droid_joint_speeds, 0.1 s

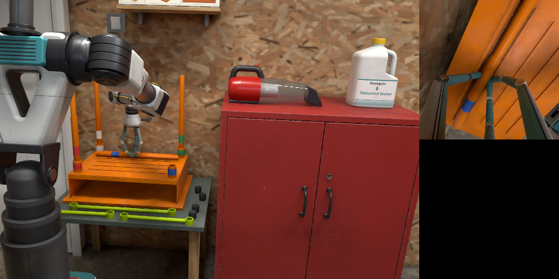R joints 75 9 -70 56 60 -87 -137, 755 -65 601, 0 0 -100, -100 0 0, 13, tips 0 -29 198, 4 4 199, -3 4 199. Torso joints 204. Base. Camera -821 -520 1154, 96 6 -28, 7 -100 3

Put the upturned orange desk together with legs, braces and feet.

[0.08, 0.08, 0.07, 0.23, 0.04, -0.20, 0.09, 0.73, 0.000, 0.000, 0.000, 0.000, 0.000, 0.000, 0.000, 0.000, 0.000, 0.000, 0.000, 0.000, 0.00]
